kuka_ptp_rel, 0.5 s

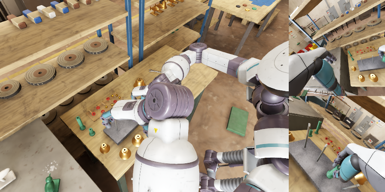R joints 93 42 -74 123 -143 92 -102, 679 -78 112, 3 0 -100, 100 -8 3, 10, tips 20 41 153, 34 69 154, 9 75 154. L joints 108 59 -38 126 77 -111 54, 582 275 461, 0 0 -100, -100 0 0, 119, tips 21 14 152, 30 -130 154, 6 -130 154. Torso joints 436. Base. Camera 445 544 992, 20 -61 -77, -94 -34 3

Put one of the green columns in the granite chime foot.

R: PTP_REL {A1 0.23, A2 0.03, A3 0.13, A4 0.14, A5 0.29, A6 0.20, A7 -0.02}
R: GRIP(12.8)
R: SET_thumb({thumb_x -0.8, thumb_y -18.4, thumb_z 5.4})
R: SET_index({index_x 2.3, index_y 7.5, index_z 2.2})
R: SET_middle({middle_x 0.4, middle_y 10.0, middle_z 4.0})
